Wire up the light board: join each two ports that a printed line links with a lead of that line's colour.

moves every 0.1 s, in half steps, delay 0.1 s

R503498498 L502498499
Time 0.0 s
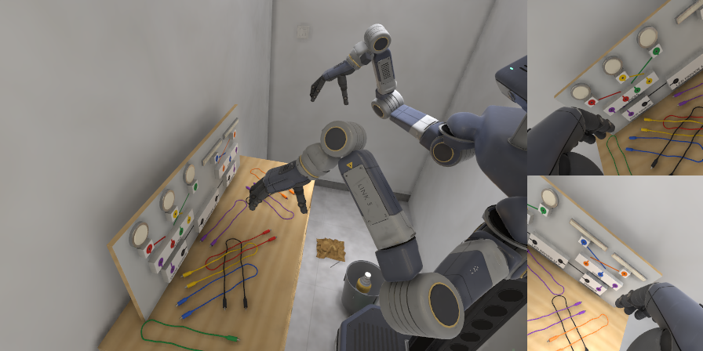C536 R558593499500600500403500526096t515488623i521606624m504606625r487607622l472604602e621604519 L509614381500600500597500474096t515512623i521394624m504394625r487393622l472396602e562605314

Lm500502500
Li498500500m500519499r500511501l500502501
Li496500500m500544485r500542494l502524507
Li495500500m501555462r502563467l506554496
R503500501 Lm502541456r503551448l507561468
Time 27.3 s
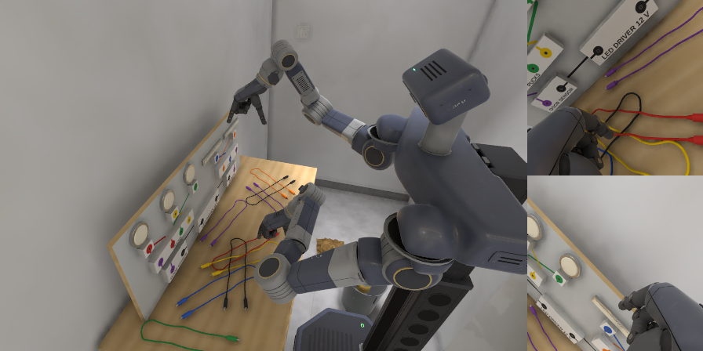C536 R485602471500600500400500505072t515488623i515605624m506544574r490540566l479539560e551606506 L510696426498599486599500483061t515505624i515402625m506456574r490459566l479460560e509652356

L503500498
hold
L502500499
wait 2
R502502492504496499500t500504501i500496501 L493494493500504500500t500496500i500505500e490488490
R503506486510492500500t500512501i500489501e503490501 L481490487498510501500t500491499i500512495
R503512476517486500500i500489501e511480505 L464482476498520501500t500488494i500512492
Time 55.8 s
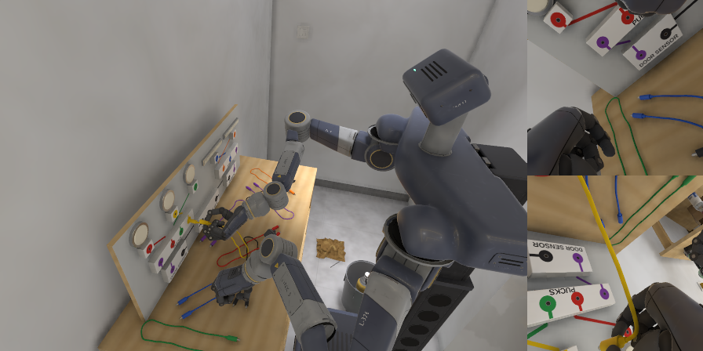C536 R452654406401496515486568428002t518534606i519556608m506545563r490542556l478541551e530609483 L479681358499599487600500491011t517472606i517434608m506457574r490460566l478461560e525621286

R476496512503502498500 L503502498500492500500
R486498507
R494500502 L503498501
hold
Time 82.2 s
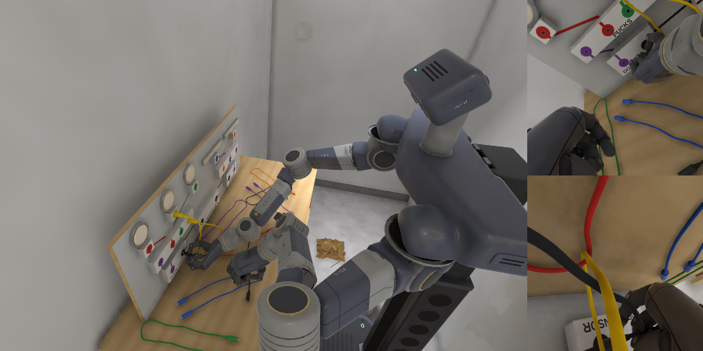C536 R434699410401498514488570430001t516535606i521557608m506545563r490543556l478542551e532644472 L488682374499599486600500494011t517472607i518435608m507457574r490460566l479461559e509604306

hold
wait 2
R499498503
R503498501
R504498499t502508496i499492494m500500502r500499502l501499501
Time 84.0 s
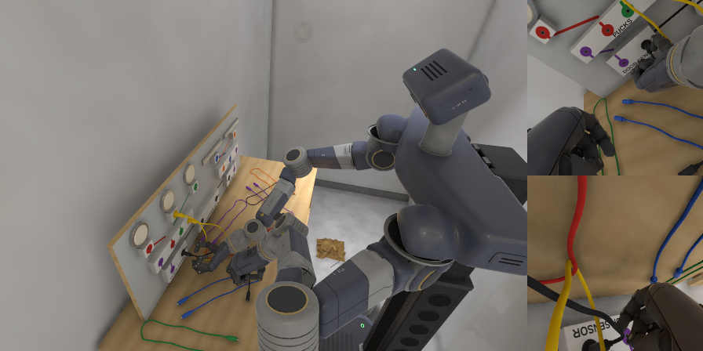C536 R440699408401497515488571430011t517528607i517566608m506543574r490540566l478539559e533645474 L488682374499599486600500494011t517472607i518435608m507457574r490460566l479461559e509604306

hold
R499500503501496504500
R496502505501494509500t500504500i500496500
R496502505501492509500t500505500i501495500
R496502505501492509500i501495500
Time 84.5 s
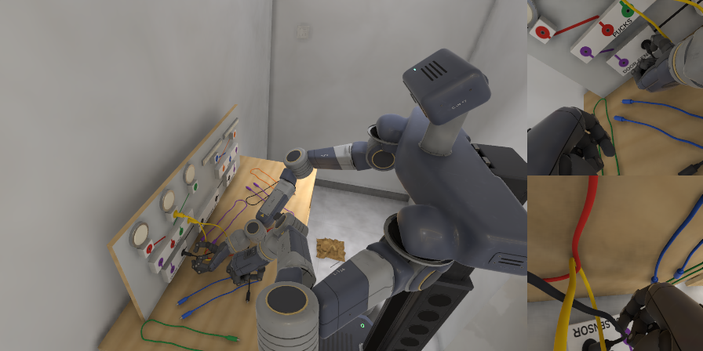C536 R439699408401494512487571430010t517529607i517565608m506543574r490540566l478539559e534647474 L488682374499599486600500494011t517472607i518435608m507457574r490460566l479461559e509604306

Ri501495500
Ri500495500
R503498501t500501500i500495500
Rt500502500i500495500
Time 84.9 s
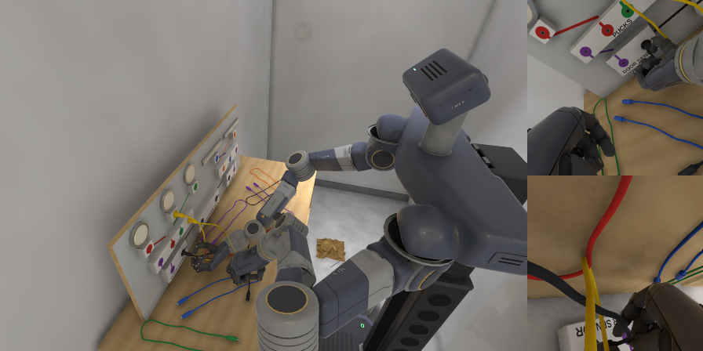C536 R439699408401490509487571430002t517534607i518558608m507543574r490540566l478539559e536650475 L488682374499599486600500494011t517472607i518435608m507457574r490460566l479461559e509604306

Rt500503500i501495500
Rt500504499i501495499
Rt500504500i501495499
Rt500499499i500499499
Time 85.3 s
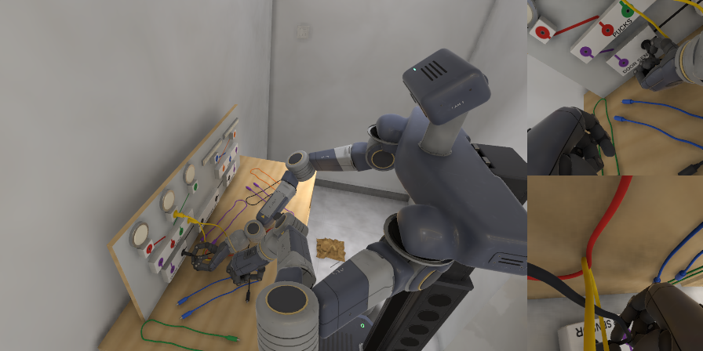C536 R439699408401490509487571430000t517536607i519553609m507543574r490540566l478539559e536650475 L488682374499599486600500494011t517472607i518435608m507457574r490460566l479461559e509604306

Rt501504497i501494496m500500499r500500499
R499498503t501509495i502490494m500500497r500500497l501501498
R499498503t501512494i502488493
R496498505m500500497r500500497l501501497
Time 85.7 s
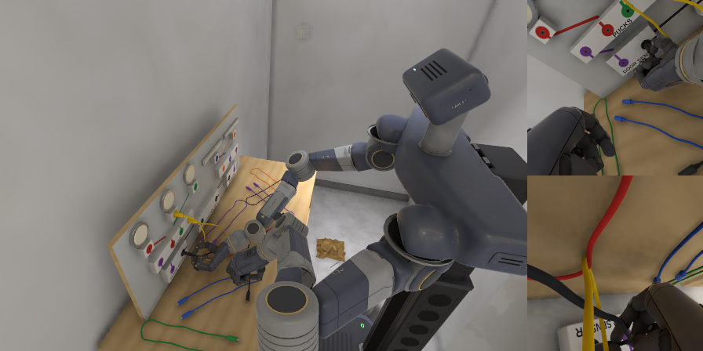C536 R439699408401491509487571430000t517536607i519552608m507543571r490540564l479540558e536650475 L488682374499599486600500494011t517472607i518435608m507457574r490460566l479461559e509604306

R491496508m500500497r500500497
R485496513m500500497r500500497l500500498
R480494516m500500497r500500497l500500498
R477494519
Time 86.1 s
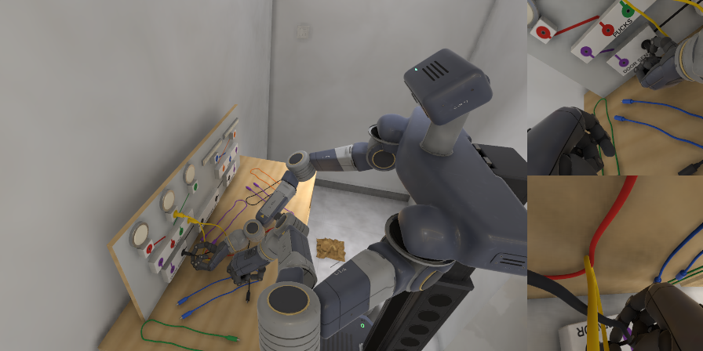C536 R438699409401491508488571430000t517536606i520553609m507544568r490540560l479540555e536650475 L488681374499599486600500494011t517472607i518435608m507457574r490460566l479461559e509604306

R472492522m500500497r500501497l500501498
hold
R476492522m500500497r500501498l500501498
hold
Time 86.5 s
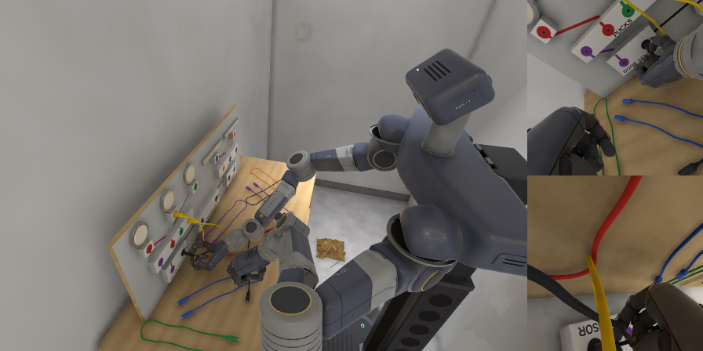C536 R437699409401491507489570430000t516535606i520553608m507544565r490541558l478541553e536650475 L488681374499599486600500494011t517472607i518435608m507457574r490460566l479461559e509604306

Rm500501498r500501499l500501498
hold
R481494518
R489496512r499501499
R499496506
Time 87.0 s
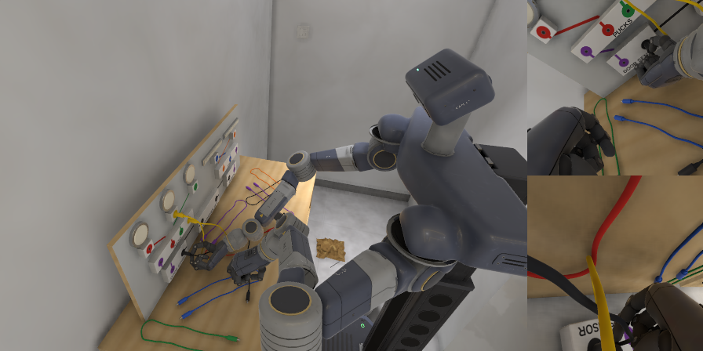C536 R437699409401491508488570430000t516535606i520553608m507545563r490542557l478542551e536650475 L488681374499599486600500494011t517472607i518435608m507457574r490460566l479461559e509604306

R504498502
R507498500
hold
hold
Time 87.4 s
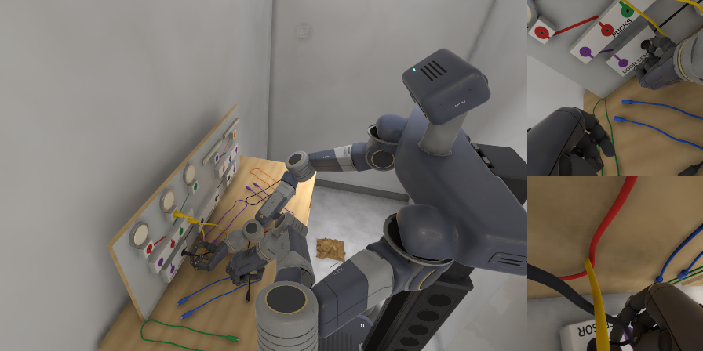C536 R438699409401491509487571430000t516535607i520553609m507545563r490542556l478542551e536650475 L488682374499599486600500494011t517472607i518435608m507457574r490460566l479461559e508604306

hold
R504498499
Rt502511494i501490492l500500501
R506498498t501500499i500502497m500499504r500499503l501498502
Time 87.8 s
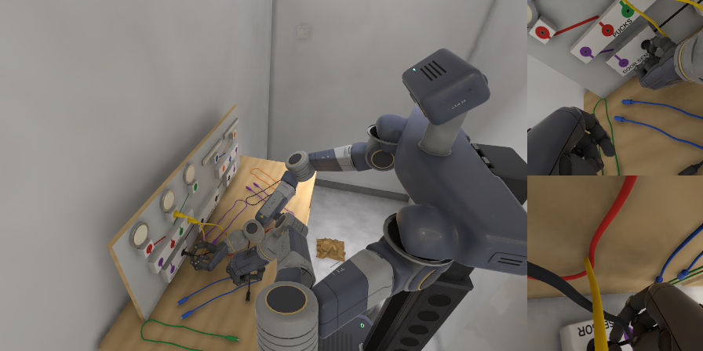C536 R438699409401490509487571430000t516536607i520553609m507545563r490542556l478542551e536650475 L488682374499599486600500494011t517472607i518435608m507457574r490460566l479461559e509604306

R509498499t499488501i497517499m500498508r500499504l501497505
Rt499482501i496524500m500498508r500498508l501498507
R509498499t498485499i496521500m500500506
R515498497t499490499m500501504
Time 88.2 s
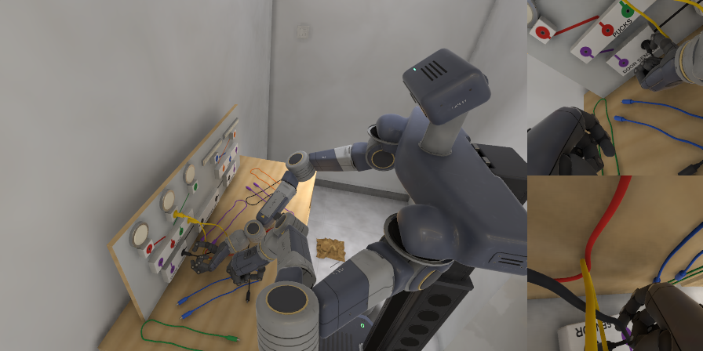C536 R439699408401490509487571430022t516521607i517574608m507542571r490540564l479539558e536650475 L488682374499599486600500494011t517472607i518435608m507457574r490460566l479461559e509604306

R528498491t500496499r500500502l500500502
R542496483i500501500e502500506
R558494474r500500501e504500509
R573492469498500501500e508508509
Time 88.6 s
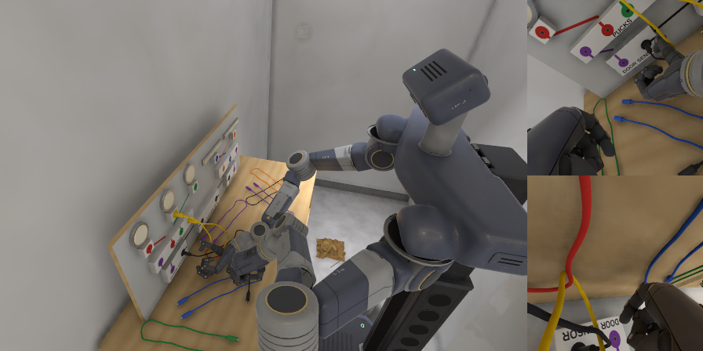C536 R447699405401490509487571430028t515517607i516577607m507543574r490540566l478539559e537650477 L488682374499599486600500494011t517472607i518435608m507457574r490460566l479461559e509604306

R583488472496498501500t502507500i501493500 L504502502
R580478486490496502500t502511500i501488501 L503512505
R575466509482492505500t501506500i500499500 L504526509500502500500
R568452535475490505500t500503499i500498499m500500499r500500499l501500499 L505540514e487524519
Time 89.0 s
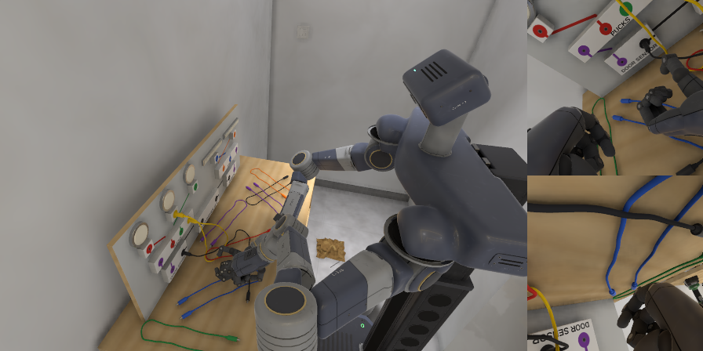C536 R464694402401490506489565425016t517525607i517569608m507543574r490540566l478539559e544654484 L488685375499599486600500494011t517472607i518435608m507457574r490460566l479461559e508607307

R562444557469488507500t500499500i501496500m500500501r500500501l501500500 L506550515500502500500
R557440572464486508500t500501500i500495500e623516585 L505558514
R550442572466484507500t500502500i500496500r500500501e633520568 L505556511498502501500
R538456554473488504500t500501499e623532534 L505538507
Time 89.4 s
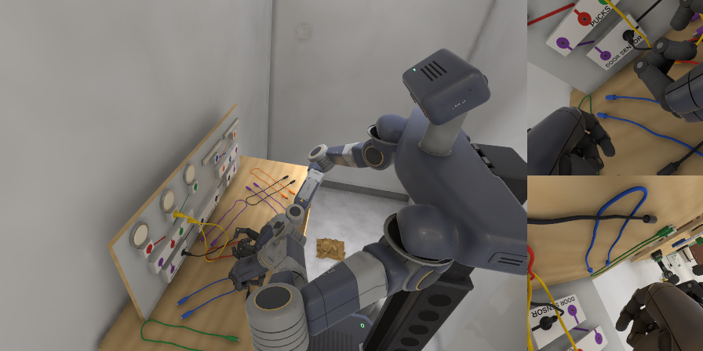C536 R477682415401486499495543410014t517526606i517567608m507543575r490540566l479539559e569657502 L489697378499599486600500492011t517472607i518435608m507457574r490460566l479461559e505614312

R528472537482492503500t500504498i501495498m500500498r500500498l500500499e617556494 L502522503
R522478531487494502500t500502500i500499500m499500500r500500499l500500501e637594441 L502516499
R520478532486494500500t500502500i500497499m500500499l500500499e644610392 L502516499
R522472536486494500500t501500501i500502501m500500501r500500501l500500501e606576400 L502514499
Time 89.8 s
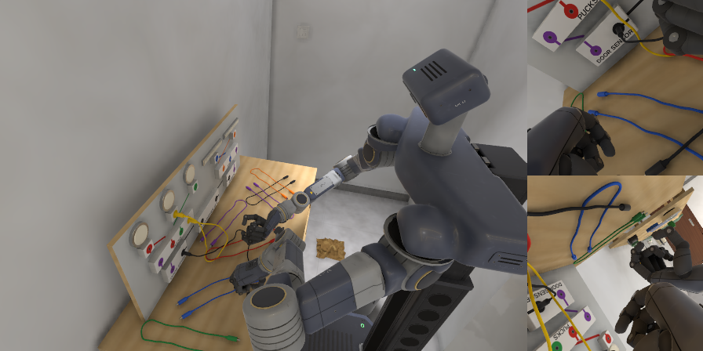C536 R482676423401485496499532405010t517529606i518564607m506543574r490540565l479539559e597674491 L489701378499599485600500492011t517472607i518435608m507457574r490460566l479461559e504617313

R531458549478490503500e578534436 L502514499
R542446568468488503500e570510464 L501514502
R546442570465488502500e555492491 L501510502
R542452561471488501500e538478520
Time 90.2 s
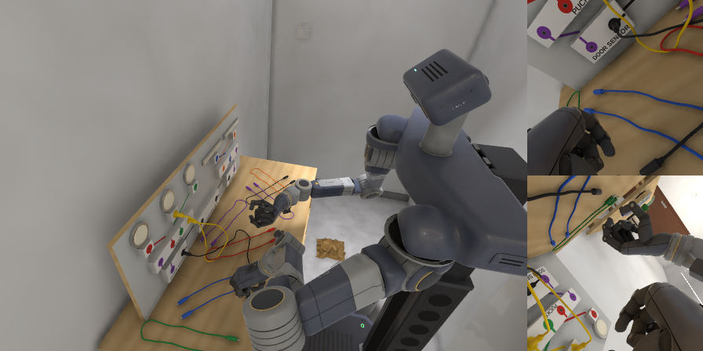C536 R489667434402482492505514401011t518529606i518565608m506543574r490540566l479539560e610678482 L489704378499599486600500492011t517472607i518435608m507457574r490460566l479461559e504619314

R531466544478492500500e524478524
R519478528487496502500e514484517
R511488512494498502500e506492508
Re499498503
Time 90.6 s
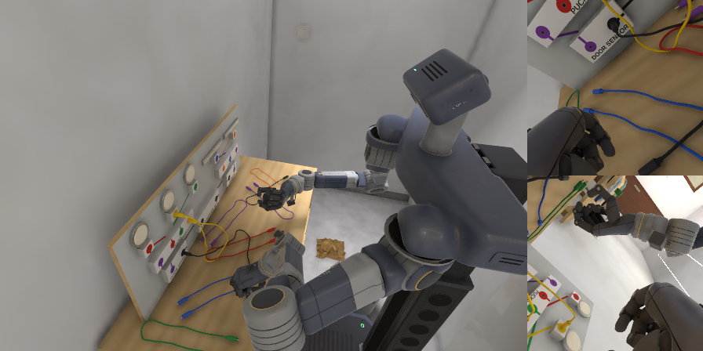C536 R494660442403481489511500401011t518529606i518565608m506543574r490540566l479539560e617674487 L489704378499599486600500492011t517472607i518435608m507457574r490460566l479461559e504619314

hold
R502500499500500500500
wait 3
R501500497
hold
R502500499
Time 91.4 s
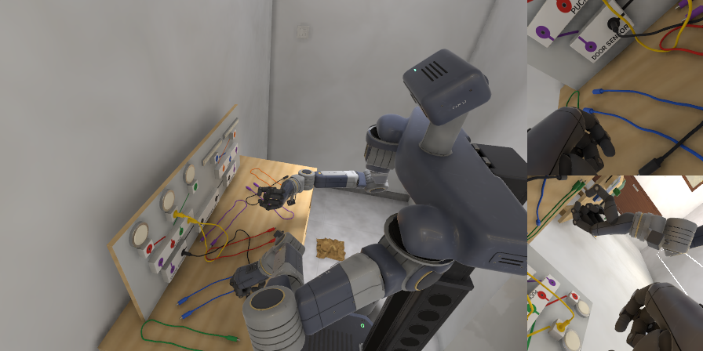C536 R494660442403481489511500401011t518529606i518565608m506543574r490540566l479539560e617674487 L489704378499599486600500492011t517472607i518435608m507457574r490460566l479461559e504619314

hold
hold
L503506501
L503516501502500499500
L500528500
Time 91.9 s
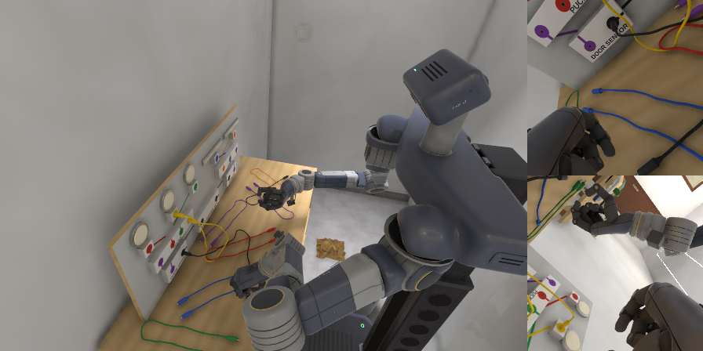C536 R494660442403481489511500401011t518529606i518565608m506543574r490540566l479539560e617674487 L489706379499599486600500492011t517472607i518435608m507457574r490460566l479461559e504621314

L500538500
L503542501500498500500e498526511
L502540499e498522511
L502534499e500520507
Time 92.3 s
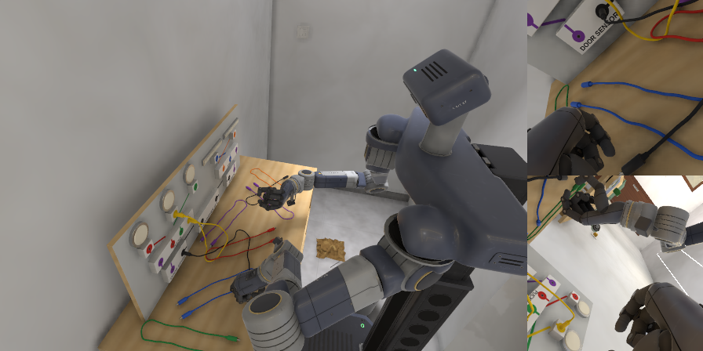C536 R494660442403481489511500401011t518529606i518565608m506543574r490540566l479539560e617674487 L489714379499599486600500493011t517472607i518435608m507457574r490460566l479461559e504625315

L502528499t500496500i500504500e502518506
L502518499t500495500i500505500
L502510499
Li500505501
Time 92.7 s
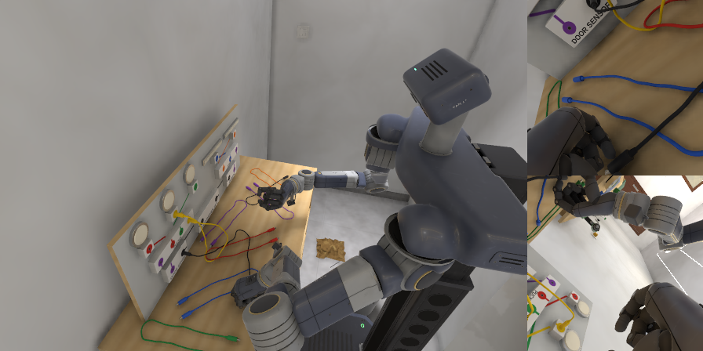C536 R494660442403481489511500401011t518529606i518565608m506543574r490540566l479539560e617674486 L488719378499599486600500493006t517468607i518438607m507457574r490460566l479461559e504629316

Lt500498500
Li500504501
Li500505501
Lt500500498i500502499m500500499
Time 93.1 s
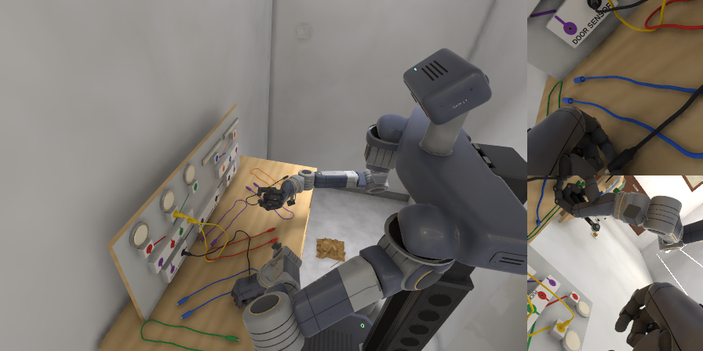C536 R494660442403481489511500401011t518529606i518565608m506543574r490540566l479539560e617674486 L488719378499599486600500493002t517466607i518441608m507457574r490460566l479461559e504629316

Lt501495497i501505497m500500497r500500498l500499498
L507498500t501490495i501508495r500500497l501500497
L506486501i501508496m500500497l501500497
L501470504500504500500t501490495i502509496m500500497r500500497l501500497
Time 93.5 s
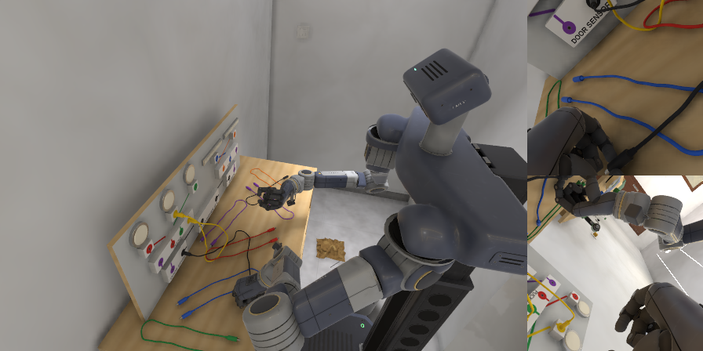C536 R494661442403481489511500401011t518529606i518565608m506543574r490540566l479539560e617674486 L489718379499599486600500493000t518465605i519443607m507457572r490460564l479461557e504629316

L501460512500510500500t501492497i502508497m500500497r500500497
L500448524502520499500t501496498i501505498m500500497l500500498e493454500
L498440536503530501500t501497499i500504499m500500497r500500497l500500498e492444503
L498438550503540501500i500504498m500500497l500500498
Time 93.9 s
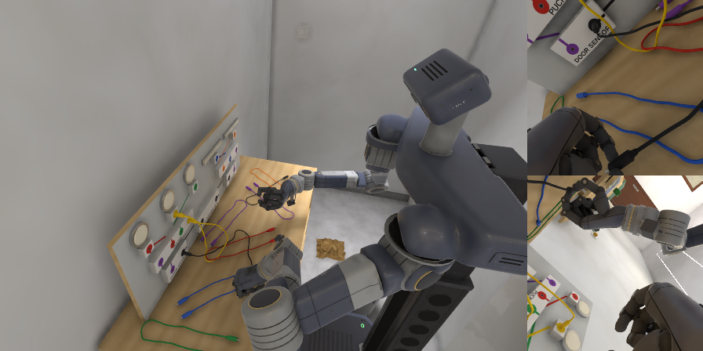C536 R494660442403481489511500401011t518529606i518565608m506543574r490540566l479539560e617674486 L488707384497599487598500479001t518466606i519443607m507457568r491460560l479461554e503619316

L499440562503548498500m500500497r500499497l500499498
L496442568503554498500t500496498m500500497e497438509
L496442571504556499500t500495498m500499498l500499499e498436518
L496442571503556498500r499499499l500499499e500434517
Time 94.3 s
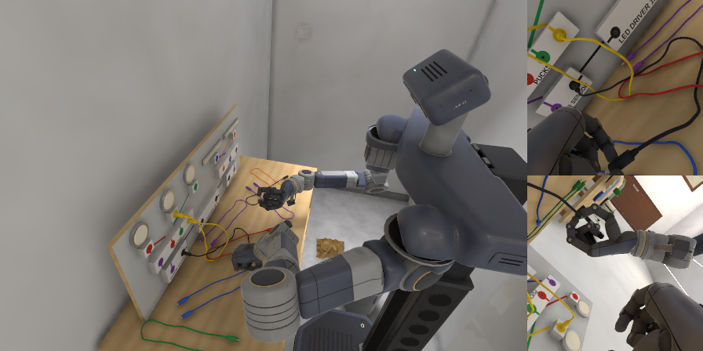C536 R494660442403481489511500401011t518529606i518565608m506543574r490540566l479539560e617674487 L487695398494599491582500443001t518466606i519443607m507456564r491459557l479460552e502606318

R502500499 L496444571503558498500t500496498m500499499r499499499e503434525
R500502490 L496444568503558498500t501495498m500499499l500499499e506428533
R497504482 L496444568504556495500t501494497i500505497r500499499
R497504475 L494446565503552498500t501493497i501506497
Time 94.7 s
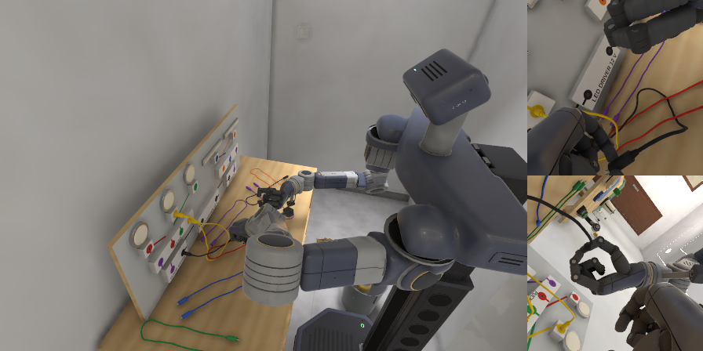C536 R494661440403481489511500401011t518529606i518565608m506543574r490540566l479539560e616674486 L486683414494600495551499414002t517466606i519443607m507455563r490458557l478459551e503591326

R497506471 L495450559503546498500t501492496i501507496r500499499e496504515
R496508466 L498456553503542498500t502491496i502508496e486548497
R495508462 L498464543502538496500t501495497i501505497
R495508465499500498500 L500472532501530497500t501497498i501504498
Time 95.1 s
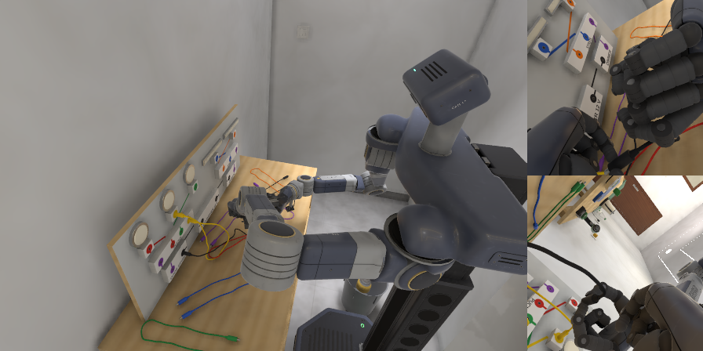C536 R493663435403481489511500401011t518529606i518565608m506543574r490540566l479539560e614676485 L484674425494600499525500403001t518465606i519443607m507455563r490457556l478459551e502593328

R496506473 L503480522502522499500
R500502486 L505488514
L503496505500504500500
R503500498
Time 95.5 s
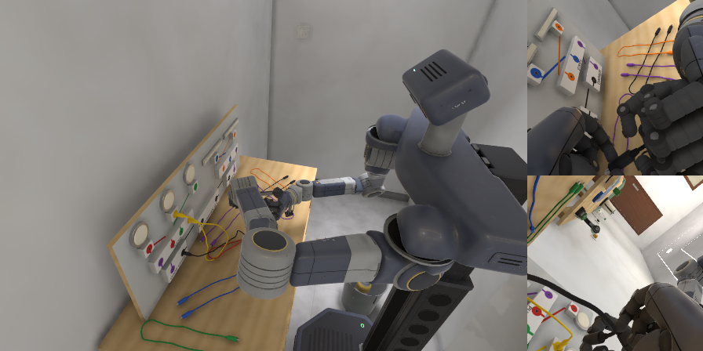C536 R492664430402481489511499401011t518529606i518565608m506543574r490540566l479539560e612677483 L484670430495600500511500401002t518466606i519443607m507455563r490457556l478459551e500600329

hold
hold
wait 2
L502498496
hold
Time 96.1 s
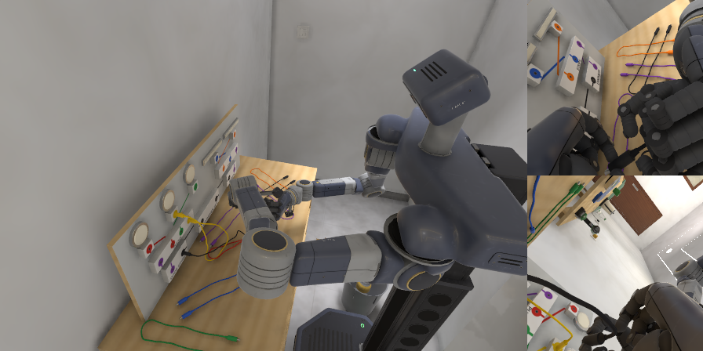C536 R492664430402481489511499401011t518529606i518565608m506543574r490540566l479539560e612677483 L484670430495600500511500401002t518466606i519443607m507455563r490457556l478459551e500600329

hold
hold
R496502498501500502500
R491506497501500504500
R485510496502500506500
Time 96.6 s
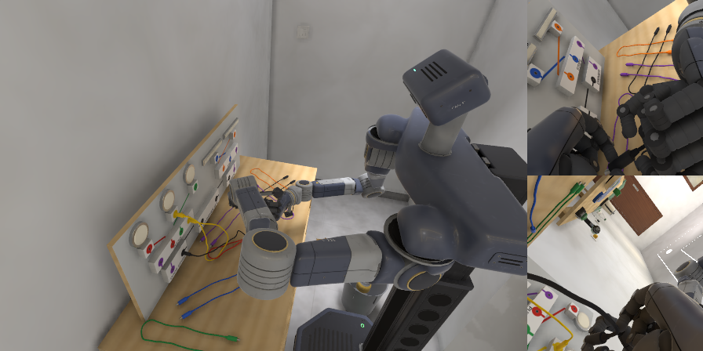C536 R490665430403480489511500401011t518529606i518565608m506543574r490540566l479539560e611678482 L484670429495600500511500401002t518466606i519443607m507455563r490457556l478459551e501600329

R482510495502500506500t500504500i500496500
R485508496501502504500t500505500i500495500
R491508497499502503500i500495500
R496504498i501495500
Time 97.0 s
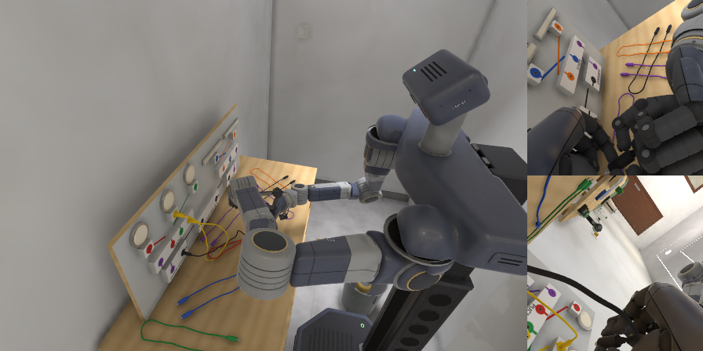C536 R487666429403477490511501401005t518532606i518562608m506543574r490540566l479539560e609681479 L484670429495600500511500401002t518466606i519443607m507455563r490457556l478459551e500600329

R499500498i501495500
Rt500502500i501495500
Rt500500499i500498499l500500499
Rt500506497i501493496m500500498r500500498l500500498
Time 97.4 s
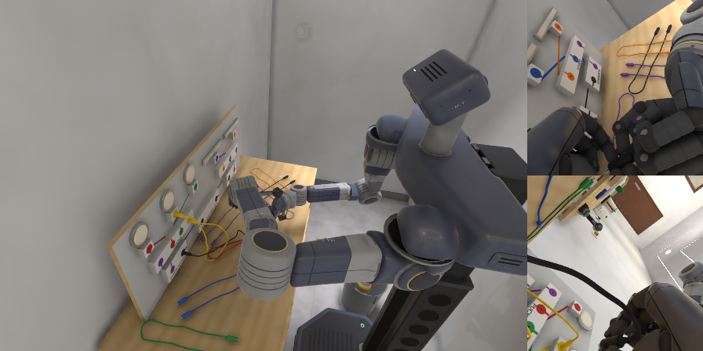C536 R486667429403477490511500401002t518533606i519558608m506543574r490540566l479539560e608681478 L484670429495600500511500401002t518466606i519443607m507455563r490457556l478459551e501600329

Rt501511495i502489494m500500497r500500497l501500497
Rt501512495i502488494m500500497r500500497
Rm500500497r500500497l501501497
Rt501512494i502488493m500500497r500500497
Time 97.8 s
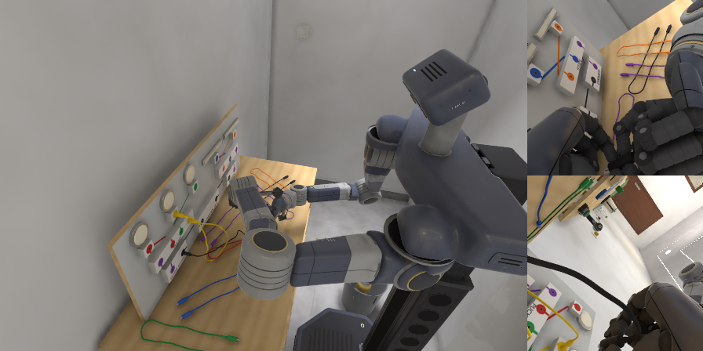C536 R486667429403477490511500401001t518534606i518557608m506543571r490540563l479539557e608681478 L484670429495600500511500401002t518465606i519443607m507455563r490457556l478459551e500600329

Rm500500497r500500497l501500498
Rm500500497r500500497l500500498
hold
Rm500500497r500501497l500500498 L502500499t500498500i500502499
Lt501500500i500501500
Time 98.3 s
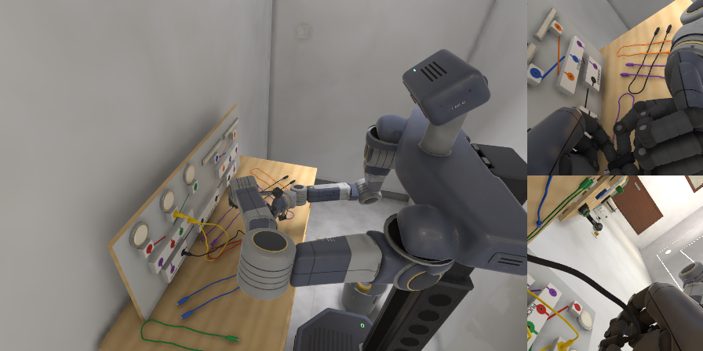C536 R486667429403477490510500401001t518535606i519557608m507544567r490540559l479540553e608681478 L484670429495600500511500401002t518466606i519443607m507455563r490457556l478459551e500600329

Ri502487493m500500497r500501498l500501498 Lt500502500i500499500
L501498497t500503500i500497500
Rm500501497r500501499 L501494497t500504500i500496500
L499488498t499507500i499491500m500501503r500501502l500501501
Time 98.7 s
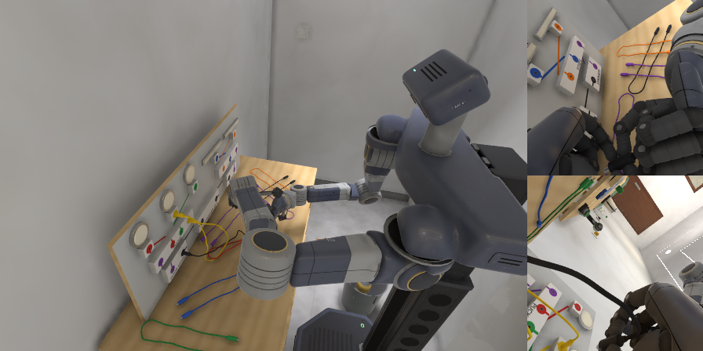C536 R486667429403477490510500401000t517535606i521556609m507544565r490541557l478541552e608681478 L484670429495600500511500401005t518468606i519440608m507455563r490457556l478459551e500600329

L496478498i498490499m500501507r500503503l501503503
Rt502513494r499501499l500501499 L493470497i498494500m500502507r500502506l500502505e502490499
L494472499i499498500m500501507r500501504e501500497
Lm500500505r500500503l500500502e495534493
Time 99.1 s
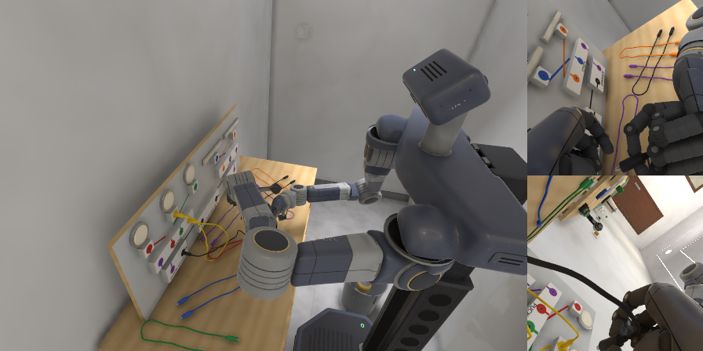C536 R486667429403477490510500401001t516535606i522556609m507545563r490542556l478541551e608681478 L482665429495600500511500401015t517474606i517431607m507457570r490460560l478461555e501598329

Lr500500502l501500502e492566491
Lr500500502e493578493
Lr500500502e494574499
Re499504491 Lr500500502l500500502e499574503
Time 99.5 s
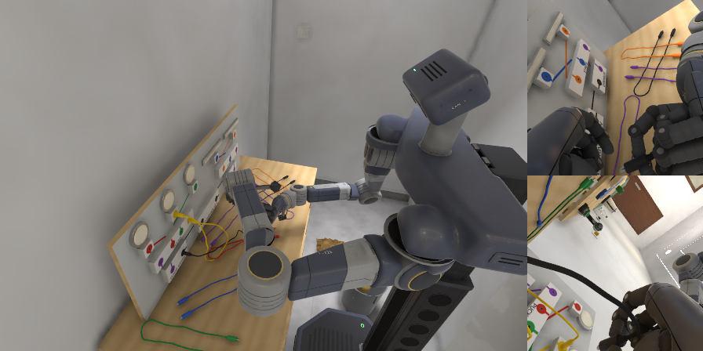C536 R486667429403477490510500401001t516535606i522556609m507545563r490542556l478542551e608681478 L482665429495600500511500401016t517474606i517431608m507457574r490460563l479461557e500613327

Lt500498500i500502500r500500503l500500502e503576508
R500504500503500501500 L502494499r500500502e502552510
R497510502507502500500 L498490497t500499500e502526506
R490518507516504499500 L496484488500496500500t500498500i500503499e502508496
